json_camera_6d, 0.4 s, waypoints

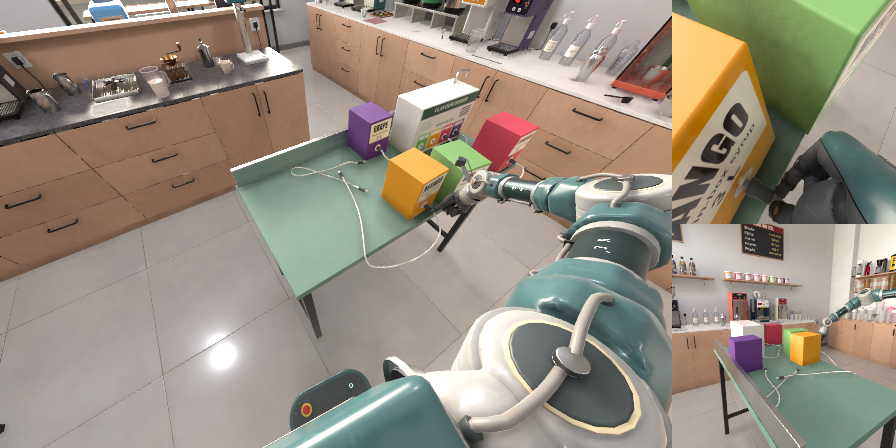R 364 -49 830, -63 47 62, 63 -16 76, 0, tips 15 40 124, 16 57 125, 7 45 63, -10 43 56, -22 42 51. Base. Camera 686, 0 -61 -79
{"arm": {"position": [0.364, -0.049, 0.830], "rotation": [-0.454, -0.869, 0.196, 0.628, -0.156, 0.763], "gripper": 0.000, "thumb": [0.015, 0.040, 0.124], "index": [0.016, 0.057, 0.125], "middle": [0.007, 0.045, 0.063], "ring": [-0.010, 0.043, 0.056], "little": [-0.022, 0.042, 0.051]}, "base": [0.000, 0.000, 0.000]}

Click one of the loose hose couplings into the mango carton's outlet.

{"arm": {"position": [0.335, -0.075, 0.844], "rotation": [-0.454, -0.872, 0.185, 0.623, -0.162, 0.766], "gripper": 0.000, "thumb": [0.020, 0.077, 0.102], "index": [0.024, 0.020, 0.102], "middle": [0.007, 0.045, 0.063], "ring": [-0.011, 0.042, 0.056], "little": [-0.022, 0.042, 0.051]}, "base": [0.000, 0.000, 0.003]}
